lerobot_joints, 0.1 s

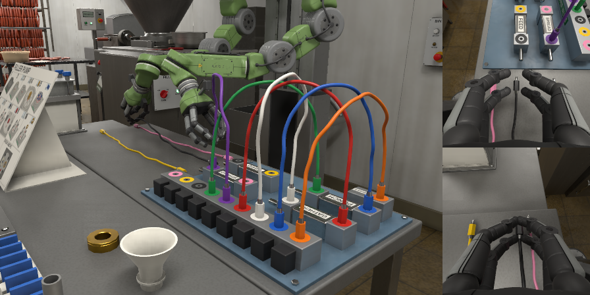R joints -6 -33 72 50 102 115 -31, 422 -326 56, -2 -64 -76, -100 4 0, 0, tips 18 -1 146, 18 7 147, -18 16 146, -18 -3 146. L joints -28 -19 64 48 86 141 -37, 435 180 78, 1 66 -75, 100 -2 0, 18, tips 18 17 147, 18 -17 146, -18 -17 147, -18 17 146. Torso joints 803. Base. Camera 1066 977 355, -61 -74 -29, -77 64 0
{"right_j1.pos": -5.6, "right_j2.pos": -32.5, "right_j3.pos": 71.8, "right_j4.pos": 49.6, "right_j5.pos": 101.8, "right_j6.pos": 115.4, "right_j7.pos": -31.4, "right_grip.pos": 0, "right_thumb_x.pos": 18.4, "right_thumb_y.pos": -1.1, "right_thumb_z.pos": 146.0, "right_index_x.pos": 18.4, "right_index_y.pos": 7.2, "right_index_z.pos": 147.3, "right_middle_x.pos": -18.4, "right_middle_y.pos": 15.8, "right_middle_z.pos": 146.3, "right_ring_x.pos": -18.4, "right_ring_y.pos": -3.3, "right_ring_z.pos": 146.0, "left_j1.pos": -27.6, "left_j2.pos": -19.1, "left_j3.pos": 63.9, "left_j4.pos": 48.2, "left_j5.pos": 86.4, "left_j6.pos": 141.1, "left_j7.pos": -36.6, "left_grip.pos": 14, "left_thumb_x.pos": 18.4, "left_thumb_y.pos": 17.0, "left_thumb_z.pos": 146.6, "left_index_x.pos": 18.4, "left_index_y.pos": -17.1, "left_index_z.pos": 146.4, "left_middle_x.pos": -18.4, "left_middle_y.pos": -17.2, "left_middle_z.pos": 146.5, "left_ring_x.pos": -18.4, "left_ring_y.pos": 17.0, "left_ring_z.pos": 146.5, "t1.pos": 803.3, "forward.pos": 0.0, "left.pos": 0.0, "turn_left.pos": 0.0}

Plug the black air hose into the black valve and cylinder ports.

{"right_j1.pos": -2.8, "right_j2.pos": -33.9, "right_j3.pos": 73.8, "right_j4.pos": 51.5, "right_j5.pos": 106.1, "right_j6.pos": 115.4, "right_j7.pos": -34.9, "right_grip.pos": 0, "right_thumb_x.pos": 18.4, "right_thumb_y.pos": 38.8, "right_thumb_z.pos": 111.1, "right_index_x.pos": 18.4, "right_index_y.pos": -46.1, "right_index_z.pos": 92.2, "right_middle_x.pos": -18.4, "right_middle_y.pos": -38.2, "right_middle_z.pos": 98.4, "right_ring_x.pos": -18.4, "right_ring_y.pos": 46.4, "right_ring_z.pos": 92.2, "left_j1.pos": -31.5, "left_j2.pos": -12.3, "left_j3.pos": 57.7, "left_j4.pos": 40.2, "left_j5.pos": 79.6, "left_j6.pos": 141.7, "left_j7.pos": -31.6, "left_grip.pos": 15, "left_thumb_x.pos": 18.4, "left_thumb_y.pos": 16.9, "left_thumb_z.pos": 146.5, "left_index_x.pos": 18.4, "left_index_y.pos": -17.0, "left_index_z.pos": 146.4, "left_middle_x.pos": -18.4, "left_middle_y.pos": -17.6, "left_middle_z.pos": 146.9, "left_ring_x.pos": -18.4, "left_ring_y.pos": 17.5, "left_ring_z.pos": 146.7, "t1.pos": 803.2, "forward.pos": 0.0, "left.pos": -0.2, "turn_left.pos": 0.0}
